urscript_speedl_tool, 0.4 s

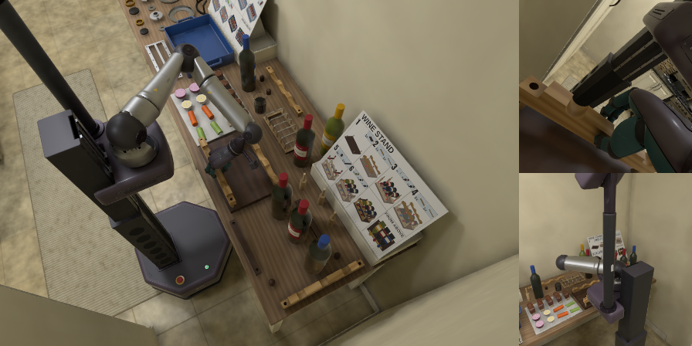R -181 1149 643, -20 98 5, -90 -17 -41, 19, tips 14 29 125, 24 63 126, 6 64 125, -10 43 56, -22 41 51. Base. Camera 1255, -2 87 49, 100 2 0

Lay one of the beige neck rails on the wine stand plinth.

speedl(in_tool([0.004, -0.006, 0.035, 0.00, 0.00, 0.00]), a=5)
rq_move(244)
set_thumb([0.000, 0.000, 0.000])
set_index([0.000, 0.000, 0.000])
set_middle([0.000, 0.000, 0.000])
set_ring([0.000, 0.000, 0.000])
set_little([0.000, 0.000, 0.000])
set_base([0.000, 0.000, 0.000])
